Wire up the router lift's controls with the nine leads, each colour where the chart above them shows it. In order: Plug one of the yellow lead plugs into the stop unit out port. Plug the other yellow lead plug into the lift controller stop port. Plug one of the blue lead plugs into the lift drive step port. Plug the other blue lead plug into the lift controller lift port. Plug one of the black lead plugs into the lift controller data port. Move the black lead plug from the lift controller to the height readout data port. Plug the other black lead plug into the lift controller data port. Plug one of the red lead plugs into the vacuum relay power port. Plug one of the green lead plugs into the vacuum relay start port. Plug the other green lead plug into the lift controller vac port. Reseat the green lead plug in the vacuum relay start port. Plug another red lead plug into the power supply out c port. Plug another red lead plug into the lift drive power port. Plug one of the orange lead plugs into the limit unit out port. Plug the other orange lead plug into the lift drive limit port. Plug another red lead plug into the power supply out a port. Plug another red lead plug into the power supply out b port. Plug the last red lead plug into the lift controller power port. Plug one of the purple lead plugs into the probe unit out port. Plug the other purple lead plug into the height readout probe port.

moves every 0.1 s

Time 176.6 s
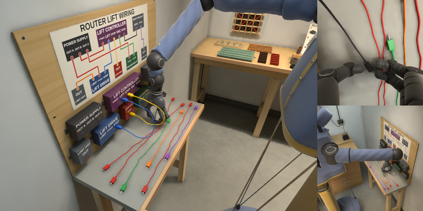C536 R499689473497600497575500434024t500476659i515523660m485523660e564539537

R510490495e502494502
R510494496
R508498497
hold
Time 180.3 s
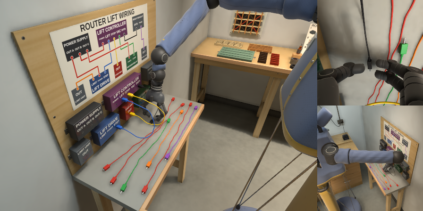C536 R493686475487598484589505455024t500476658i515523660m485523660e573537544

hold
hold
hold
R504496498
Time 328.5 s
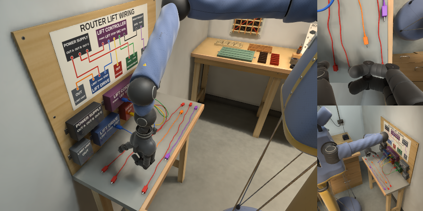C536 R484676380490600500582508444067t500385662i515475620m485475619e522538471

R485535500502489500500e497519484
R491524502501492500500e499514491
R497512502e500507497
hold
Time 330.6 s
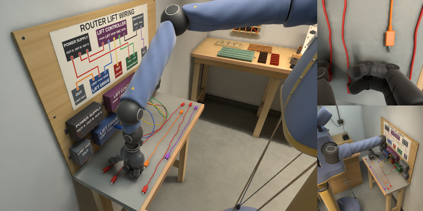C536 R474696384490599501588509454067t500385662i515475620m485475619e521550465

R513490492t500502501e499493500
R503482497t500501501
R501474498
R506470496t500499500
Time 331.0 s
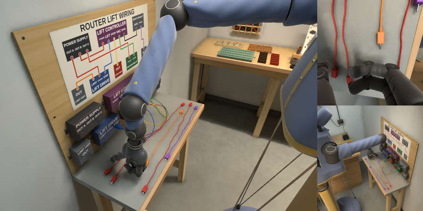C536 R476688383490599501588509454066t500386663i515475620m485475619e521545466

R507471496t500499499
R506476496
R504486496
hold
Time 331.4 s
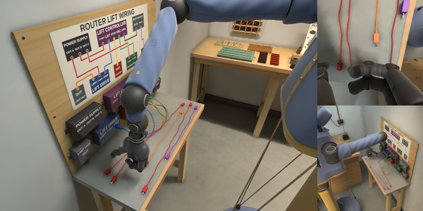C536 R478680382490599501588509454067t500385662i515475620m485475619e521539468

hold
hold
R501496499
R501493499
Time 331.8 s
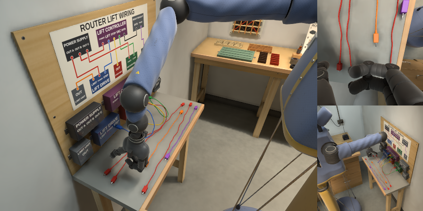C536 R478680382490600501589509454067t500385662i515475620m485475619e521539468

R500489499
R500487499
R500487499
R501490499
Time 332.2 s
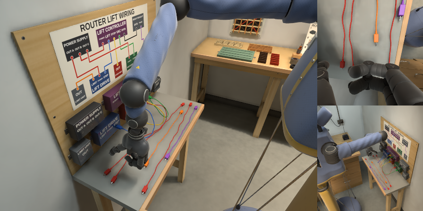C536 R478675382490600501589509454067t500385662i515475620m485475619e521536469

R501494499
hold
hold
Rt500513508i500515529m500516529
Rt500539516i500584559m500584559
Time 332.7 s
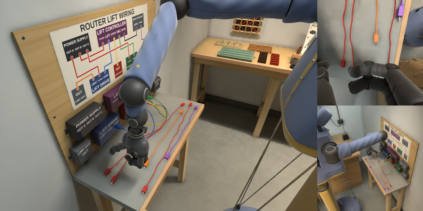C536 R478674382490600501589509454066t500387663i515476625m485476625e521535469

Rt500542513i500581553m500582553
Rt500522506i500574528m500574529
Rt500498501i500544504m500547505
Rt500484500i500535500m500533500
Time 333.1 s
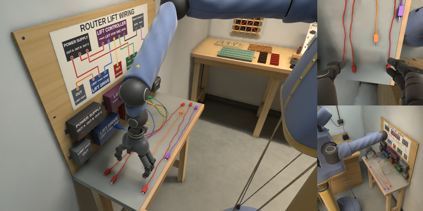C536 R478674382490600501589509454120t500421677i515563680m485564681e521535469

hold
Rm500511498
Ri500508498m500509498
Rt500498500
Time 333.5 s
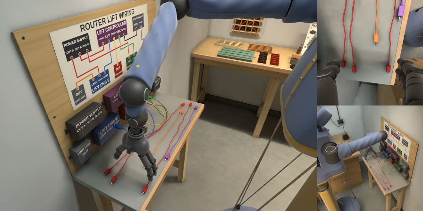C536 R478674382490600501589509454152t500408676i515587679m485586679e521535469

Rt500505500i500498499m500497499
R499499500t500513500i500489500m500488500
R497499500499500500500t500512500i500488500m500488500
R494500501498501500500t500510500i500489500m500489500e501501504
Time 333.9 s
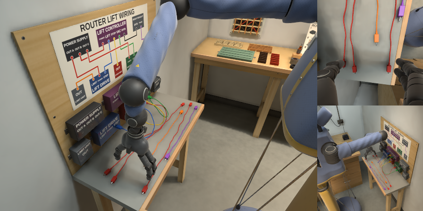C536 R477674382490600501589509454137t500419677i515579679m485579678e521535469

R492500501497502500500t500507500i500489500m500489500
R491500501497502500500t500507500i500489500m500489500
R491500501497502500500t500506500i500489500m500489500
R492501501497502500500t500507500i500489500m500489500
